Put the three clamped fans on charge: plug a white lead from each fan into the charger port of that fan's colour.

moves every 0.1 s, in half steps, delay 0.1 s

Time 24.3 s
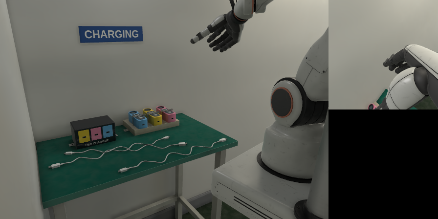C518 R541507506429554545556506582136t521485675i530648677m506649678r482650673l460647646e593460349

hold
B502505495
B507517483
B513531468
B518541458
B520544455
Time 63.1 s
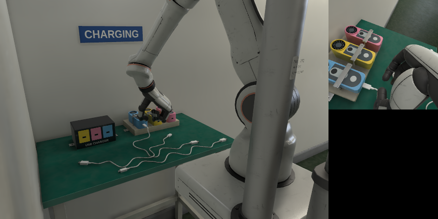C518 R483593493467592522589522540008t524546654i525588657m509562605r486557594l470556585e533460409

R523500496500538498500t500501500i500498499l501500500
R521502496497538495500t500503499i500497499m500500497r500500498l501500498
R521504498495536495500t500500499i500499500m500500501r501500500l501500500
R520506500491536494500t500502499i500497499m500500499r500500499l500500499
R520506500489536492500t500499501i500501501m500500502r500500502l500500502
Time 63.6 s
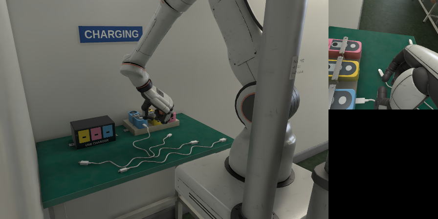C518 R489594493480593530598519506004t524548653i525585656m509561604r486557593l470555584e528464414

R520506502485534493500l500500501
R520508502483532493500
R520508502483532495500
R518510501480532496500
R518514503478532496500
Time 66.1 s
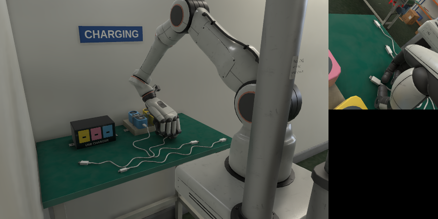C518 R501615494498600500582502442000t524552654i526581656m509561605r486557594l470555585e520488442

Rt500503500i500496500
Rt500503500i500496501
Rt500504500i500496501
Rt500504500i500496501
Rt500499500i501496500
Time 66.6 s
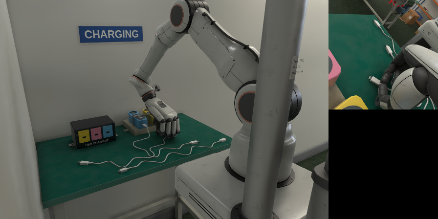C518 R501614494498600500582502442000t524556655i526577657m509561605r486557594l470555585e520488442

Ri500499500
Rt501504498i501496498m500501499r500500498l500500499
Rm500501497r500501497l500501497
Rr500501496
Rm500500497l501501497
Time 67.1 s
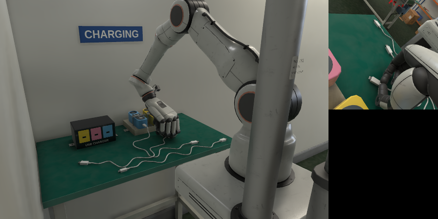C518 R500615494498600500582502442000t525556654i527576656m509562602r486558591l469556582e520488442

R502498498r500500498
R502480498502498500500
R502460498504496501500
R500442500508486499500m500500499r500500499
R500440502514476499500t500504498m500500497r500501498l500500498
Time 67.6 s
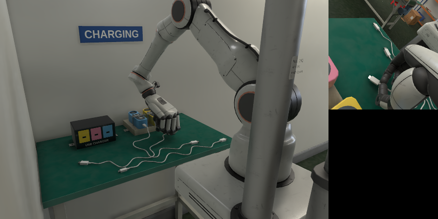C518 R501607494497600503585504447000t525557654i527575657m509562600r486558589l470557580e521482438

R500448502518472499500t500505498i500496498m500500496r500501496l500501497
R500460502518470501500i500495497m500500496l500501497
R502470502518470501500t501506497i501495497m500500497r499501497l500501498
R501476504518468501500t501507497i501494497
R501482504516468503500i501493496
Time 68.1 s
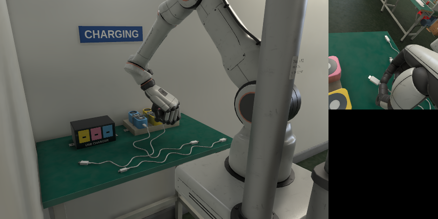C518 R500597496493598519596512474000t524557655i526575657m509562595r486559585l469558577e526470425

R501488504511466504500t501508496
R503494505508464503500i501492496
R503500505504464503500t501509495i502491495
R503504507502464502500m500500499l501500499
R503506509500464502500t501510495i502490495r500501499
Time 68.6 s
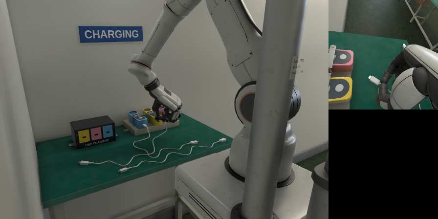C518 R499597498483596521598516508000t525557655i527575657m509562595r486559584l469558576e531464418

R503510509496464499500t502511494i502490494m500501498r500501498
R503514509496466499500i502489494l501500499
R501516508494466499500t501512494
R501516508494468497500t501513493i502488493m500500499r500501498l500500499
R501514508496474497500m500500498l500501499
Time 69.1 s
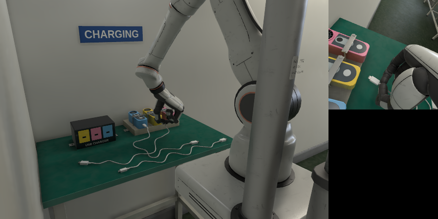C518 R499601500479597509591516539000t525557655i527575657m509563593r486560582l469558575e532463418

R501512504496480497500t502514492i503487492l500501499
R502508502496484497500t502515492r500501498l500501499
R500504502498490498500i500486491m500501499l500500499
Rt501514493i494491494
R502500500500498500500t502511494i495492495l501500500
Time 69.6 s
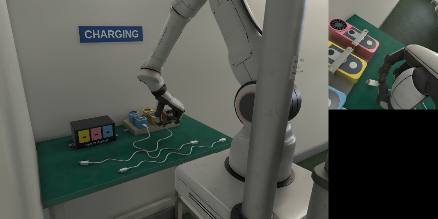C518 R499603501480598504585515550000t521558654i528574656m509564590r486561580l469559573e532464419

Rt505507496i500493496m500499501r499499501
R502498498t504504498i499496498m500499502r500499502l501499501
Rt505504499i500497499m500499503r500499503l501499502
Rm500499503r500499503l501499503
R499496504498506502500m500500503
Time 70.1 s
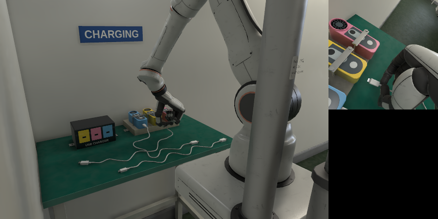C518 R499603501480598504585515551000t520558655i527574657m509563593r486559583l469558575e532464419

R494496509493512503500i501496498r500500502l501499502
R494496511491514503500m500500502r500500501
R494496509491512503500
R494496509m500500502r500499501l500500501
R496498509498502502500r500499502
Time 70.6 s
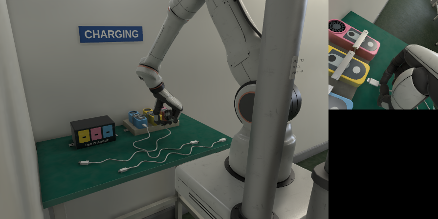C518 R497602503479598500589520541000t521557655i527574657m509562596r486559585l470557577e531466423

R497500508m500500502l501500501
R497498506m500500501
R495496507r500500499
R494494509m500500499
R492494511
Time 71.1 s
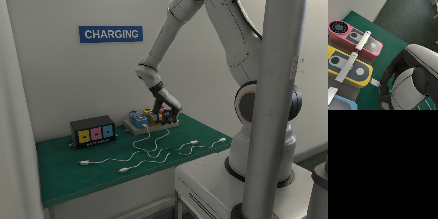C518 R496603504478598499589520540000t521557655i527575657m509562597r486558586l470557578e530468424

R492494513m499500500r500500501
R494494511t504506497i501495497
R494494509i501494497
Rt504507496i501493496r499500500
Rt504508496r499500499
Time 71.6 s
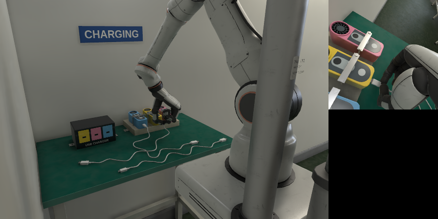C518 R496602505478598499589520540000t521557655i526576658m509562597r486558587l470557578e530468424

Ri501492496m500500499l500500499
R494494511
R491494515t504509495i502491495r500501499
R489494516
R489492518t505510495i502489494m500500498r500501498l501501499
hold
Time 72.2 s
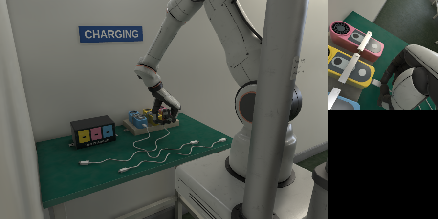C518 R495603505478598499590520540000t520558655i526576658m509562596r486559585l469557578e530468425

Rt506512494i503488493m500500498r500501498l500501498
hold
Rt506513493i503487492m500501498r500501498
R487492516
Rt507514491i500486492m500500498r500501498l501500499
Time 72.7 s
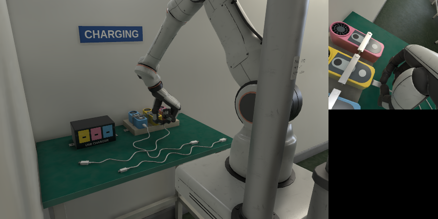C518 R495602506478598500589520540000t519557656i530575657m509563593r486560583l469558575e530468425

hold
Rt505513493m500500498l501501498
Rt504507497i499494497m500500499l500500499
Rt505508497i500494497m500500501r500499501l500500501
Rt505508496i500494497m500500503l501499502
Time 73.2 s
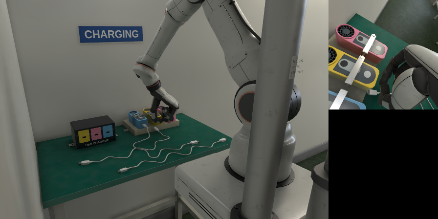C518 R494602508478598500589520541000t520559655i527572656m509563591r486561581l469559574e529469426

Rr500499502
R500498500m500500502
R500498502t505508496i501495497m500500499r499501499l500500499
R499498504t505505497i501497498m500501496r499501496l500501497
R499496504t505502498i501500499
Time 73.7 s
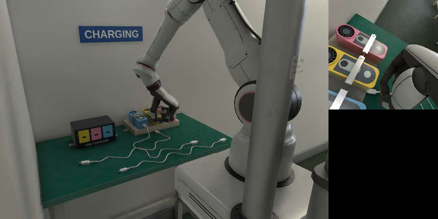C518 R493602508478598500589520541000t520559655i527573656m509563593r486560583l469558575e529469426

R498496502t504501499i500501500m501500500r500500499l501500500
R500498500i500501500m500499504r500499503l501499503
Rt503501499m500499505r500499504l501499504
Rr500499503
Rm500500502r500500502
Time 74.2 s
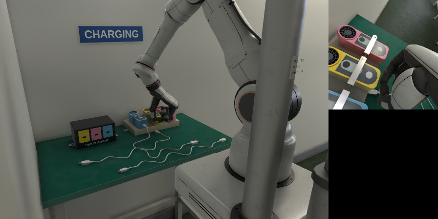C518 R493602509478598500589520541000t522558654i527575656m509563594r486559584l469558576e529469426

R506494489504500499500t502500499i500501500m500500502r500500502l500499501
R518484467511502496500t502496500i500506501m500500503r500500503l500499502
R528474444515502495500t501490500i499511501m500499508r500498507l500500504
R537468430520502491500t500489500i498511500m499500508r500498507l500500504
R539468430520502491500t500493500m499500506l500500504
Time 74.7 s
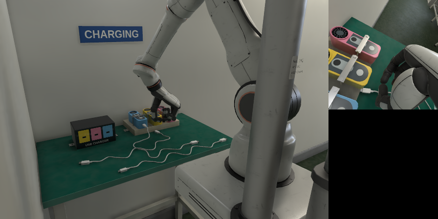C518 R497598501481598508590514541000t524551654i527583657m509562601r486558590l469557580e533462416

R533474441518502491500i499502500r500500502
R527480454514504492500m500500501r500500501l501500502
R521486463509504496500t500501500l501499501
R514490476505502497500l501499501
R506494489l501499501
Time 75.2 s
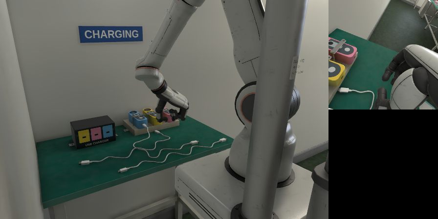C518 R505592488487596523591503540007t524546654i525587657m509562605r486557594l469556584e538457405

hold
R502500500
R502500498500500500500
hold
hold
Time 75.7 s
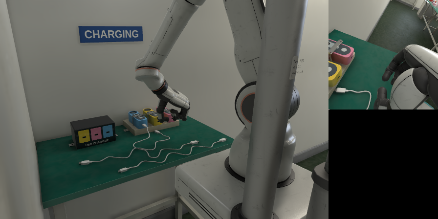C518 R505592487488597523592502540006t524547654i525587657m509562605r486557594l470555585e538457405

R499506504500490498500t500504500i500496500
R495512505501480496500
R495518507501472494500i500496500
R492518509501468494500t500503501i500496500
R492520509497468493500i500496500
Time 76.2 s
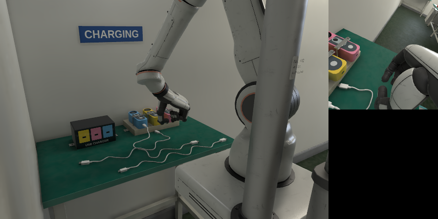C518 R504595489487597521584499555001t524551654i526584657m509562605r486557594l470555585e537458406

R490518508495468493500t500503500i500496500
R492518511493470493500t500504500i501496500
R492516511490470490500t500504500i501496500
R492516509488472488500t500504500i501495500
R492518509486476487500t500504500
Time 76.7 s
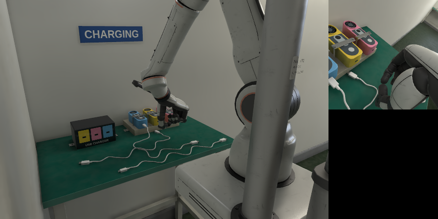C518 R501600491491599510564498577000t524556655i527578657m509562605r486557594l470555585e536459409

R493522507488478488500t500502499i500498499
R495526505490482490500t501504498i501496497m500500497r500501497l500501497
R497528504495490495500m500500495r500500496l501500496
R500528502498494498500t501502499i500498499r500500496l501501496
R500518500t500501499m500500495r500500496l500501496
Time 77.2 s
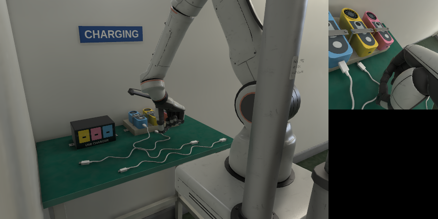C518 R500608492500600500551500586000t524558654i527576657m509562601r486557591l470556581e531463415

R500504500500500500500m500500496r500501496
R500498498500500500500
R502498498i500499499r499502498
hold
R502508500
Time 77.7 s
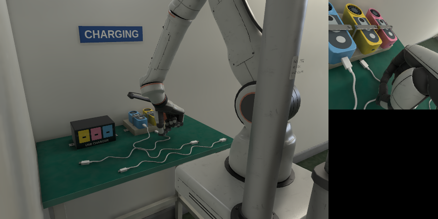C518 R500609492500600500550500587000t524558654i527576657m509562597r486558586l469557578e531463416

R502518498
R502522498
R502518498
R502514500
R504510499
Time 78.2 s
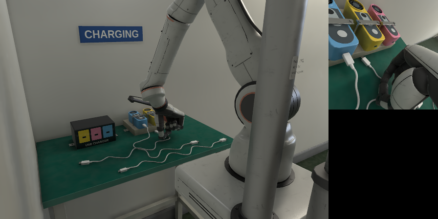C518 R500614492500600500550500587000t524558654i527576657m509562597r485559586l469557578e528465418

R511504494t500503499i500497499r500500501
R521504486t501505498i501495498m500500499r500500499l501500499
R536504478t501506497i501494498m500501496r500501497l501501497
R545502474m500500496r500501496
R541502475m500500496r500501496l500501497
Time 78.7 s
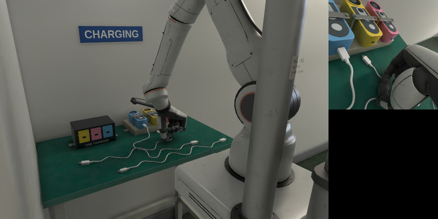C518 R505615489500600501550499587000t524558654i527574655m509563594r486559584l470558576e531463417

R534502480m500501497r500501497l500501497
R521502487i501494498m500501497
Rm500501498r500502498
R505502497
hold
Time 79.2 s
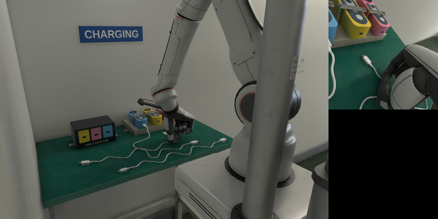C518 R510615486500600501550499587000t524558654i527574656m509564589r486561580l469559572e533462415

R503498496
R500472500500502500500t501502499i500499499m500499503r499499502l501499502
R495446507504506503500t501495500i499506500m500499508r500496505l501499505
R488442520509514508500t500491501i498511501m500498514r500497511l502496508
R482458529511522508500t500491501i498510501m500499511r500498507l501498509
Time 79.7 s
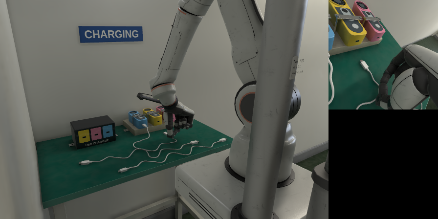C518 R509606488497600504554498584000t525553654i526580656m509562598r486558586l470557578e537459411

R481478537506528503500m500500507l500499506
R481494539496530497500r500500503l500500503
R484506532489526496500m500500502l500500502
R487514524485518495500r500500503
R493524515489510496500r500500502
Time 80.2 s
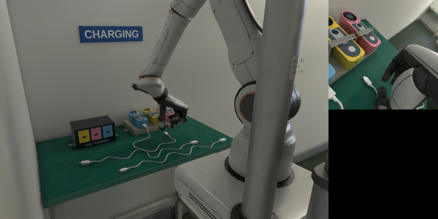C518 R504605497500600500572501569005t524548655i525586657m509561605r486557592l469556585e530465419

R499528508494506499500l501500500
R502518502r500500501
hold
hold
R498502498502508500500
